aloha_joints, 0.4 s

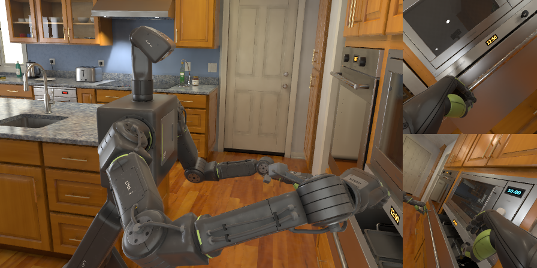R joints 56 57 -24 72 119 -72 -43, 558 -333 1173, 24 56 -80, 57 58 58, 31, tips 15 24 124, 21 69 125, 4 70 125, -13 71 122, -28 73 109. L joints 15 24 -10 96 30 -34 -4, 603 232 912, 55 -14 -82, -80 20 -57, 0, tips 14 -51 120, 23 -53 126, 4 -47 123, -12 -48 120, -27 -53 109. Torso joints 471. Base. Camera 354 -985 1487, -15 95 -27, 99 16 2
[0.256, 0.417, -0.176, 1.671, 0.521, -0.590, -0.061, 0.00, 0.014, -0.051, 0.120, 0.023, -0.053, 0.126, 0.004, -0.047, 0.123, -0.012, -0.048, 0.120, -0.027, -0.053, 0.109, 0.980, 0.996, -0.420, 1.261, 2.073, -1.254, -0.750, 0.32, 0.015, 0.024, 0.124, 0.021, 0.069, 0.125, 0.004, 0.070, 0.125, -0.013, 0.071, 0.122, -0.028, 0.073, 0.109, 0.471, 0.000, 0.000, 0.000]

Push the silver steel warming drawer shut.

[0.486, 0.171, -0.149, 1.342, 0.133, -0.534, 0.112, 0.00, 0.012, -0.044, 0.121, 0.023, -0.054, 0.127, 0.003, -0.052, 0.125, -0.013, -0.051, 0.121, -0.028, -0.053, 0.109, 0.980, 0.994, -0.421, 1.257, 2.073, -1.255, -0.752, 0.32, 0.015, 0.024, 0.123, 0.021, 0.070, 0.126, 0.004, 0.070, 0.125, -0.013, 0.070, 0.122, -0.028, 0.074, 0.109, 0.471, 0.000, 0.000, -0.001]
